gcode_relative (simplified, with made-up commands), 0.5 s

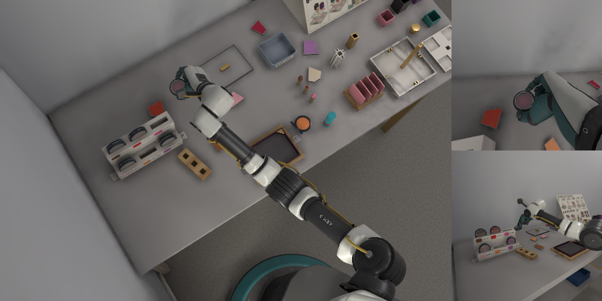R 723 -464 78, 47 20 -86, 51 -86 8, 32, tips 15 15 124, 16 78 125, 6 45 63, -10 43 57, -22 41 52. Base. Camera 353 47 1485, 10 -27 -96, -90 -44 3

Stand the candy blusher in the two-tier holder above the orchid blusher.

G91 G1 X-5.6 Y27.2 Z31.5 A-9.0 B7.6 C16.9 S17.4
M100 (thumb) 0.8 -6.2 2.1
M100 (index) -0.8 6.7 2.1
M100 (little) -0.3 0.0 -1.0
